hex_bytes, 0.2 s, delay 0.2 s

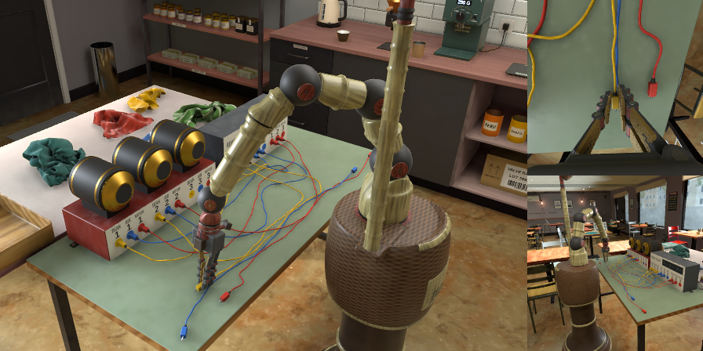R -167 1101 1206, -10 98 -15, 80 0 -60, 13. Base. Camera 1135, 1 51 86, 100 -1 0

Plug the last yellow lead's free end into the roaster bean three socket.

7F963172A8508029ABFF1800800800
